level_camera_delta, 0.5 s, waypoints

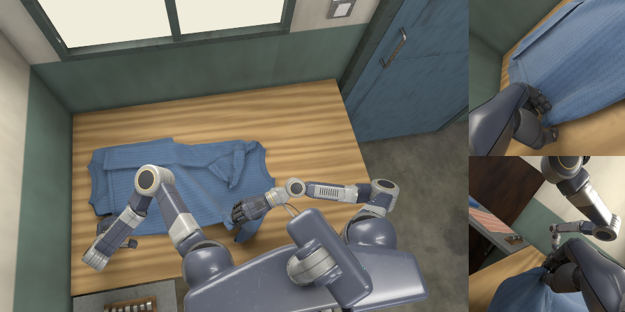R 31 1188 244, -58 77 -27, -70 -64 -32, 0, tips 13 44 124, 22 54 127, 3 46 124, -12 47 122, -28 48 109. L -407 1294 236, 0 100 1, 17 1 -99, 34, tips 15 -22 125, 21 -71 126, 4 -72 126, -12 -72 121, -28 -74 109. Base. Camera 1314, 1 92 39, 100 -2 0

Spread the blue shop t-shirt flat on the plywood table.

R500500500500500500500t507535480i497475488m502492496 L500506499500500500499t500500499i500500499m500500500r500500500l500501500 B500500500
